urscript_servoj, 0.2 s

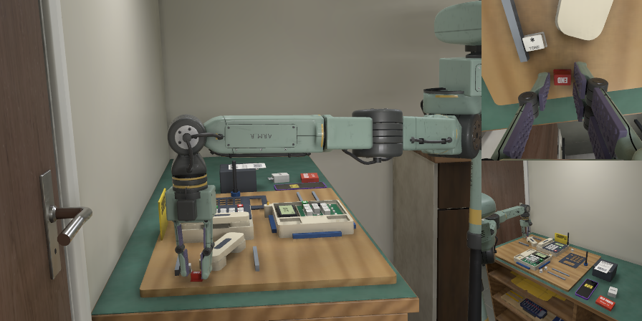R joints -53 99 93 49 81 93 103, 823 325 44, 0 0 -100, -99 16 0, 28. Torso joints 595. Base. Camera 745 1412 436, -1 -98 -18, -100 2 -5
servoj([-0.9289, 1.7193, 1.6285, 0.8561, 1.4208, 1.6265, 1.7999])
rq_move(196)
set_torso([0.595])
set_base([0.000, 0.000, 0.0000])

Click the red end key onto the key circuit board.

servoj([-0.9285, 1.7194, 1.6287, 0.8549, 1.4205, 1.6269, 1.7921])
rq_move(219)
